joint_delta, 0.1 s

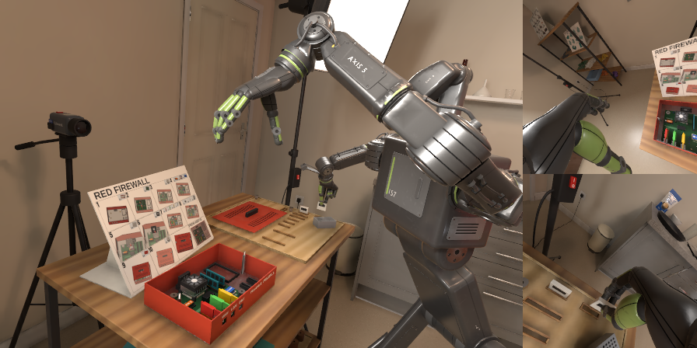R joints 87 133 -114 126 48 -92 135, 40 -589 89, 1 1 -100, -70 -71 -2, 2, tips 15 39 123, 24 56 125, 7 57 124, -10 41 57, -21 40 52. L joints 111 23 -69 72 71 -98 44, 577 120 479, 0 0 -100, -100 0 0, 96, tips 15 12 123, 21 -106 124, 4 -106 125, -13 -107 122, -28 -104 102. Torso joints 442. Base. Camera 708 723 568, -25 -93 -25, -97 23 11

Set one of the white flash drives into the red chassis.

R500500502501501499500498t502519492i498490497m499491496r499501499l500500499 B500500500
